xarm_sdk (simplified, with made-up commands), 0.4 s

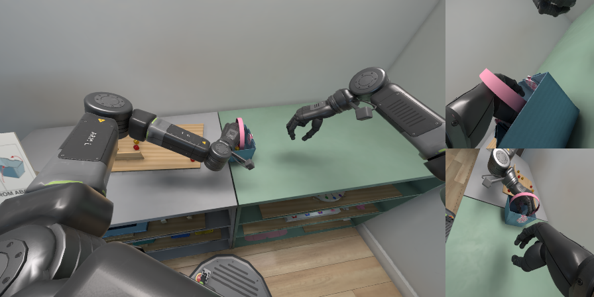R 570 -72 141, 0 0 -100, -2 100 0, 22, tips 15 28 125, 24 65 125, 6 65 125, -10 40 66, -21 39 60. L 563 155 71, 62 12 -77, -78 15 -60, 24, tips 14 -28 124, 23 -66 126, 6 -66 125, -10 -40 66, -21 -39 60. Base. Head 22 44. Camera 95 31 509, 63 27 -73, 37 -93 -2
right.set_servo_cartesian([570.0, -72.0, 140.7, 179.9, 0.1, -178.9])
right.set_gripper_position(195)
right.move_thumb(14.8, 28.2, 124.6)
right.move_index(24.0, 65.0, 125.2)
right.move_middle(6.2, 65.4, 125.3)
right.move_ring(-9.6, 40.2, 65.8)
right.move_little(-21.1, 39.4, 59.6)
left.set_servo_cartesian([562.8, 155.5, 70.6, -142.1, 11.0, -92.5])
left.set_gripper_position(211)
left.move_thumb(14.5, -27.5, 124.4)
left.move_index(23.5, -66.3, 125.5)
left.move_middle(6.5, -66.3, 125.2)
left.move_ring(-9.6, -40.3, 66.0)
left.move_little(-21.4, -39.4, 59.5)
base.move(0.0, 0.0, 0.0)
head.move(21.7, 43.8)

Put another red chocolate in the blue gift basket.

right.set_servo_cartesian([570.1, -72.5, 140.8, 179.9, 0.1, -178.9])
right.set_gripper_position(194)
right.move_thumb(14.9, 28.5, 124.6)
right.move_index(23.9, 64.7, 125.1)
right.move_middle(5.9, 65.3, 125.3)
right.move_ring(-9.7, 40.4, 65.4)
right.move_little(-21.7, 39.4, 59.1)
left.set_servo_cartesian([556.8, 166.1, 93.3, -128.4, -3.2, -80.4])
left.set_gripper_position(206)
left.move_thumb(14.7, -28.1, 124.1)
left.move_middle(6.5, -66.2, 125.2)
left.move_little(-21.3, -39.4, 59.5)
base.move(-0.1, 0.0, 0.0)
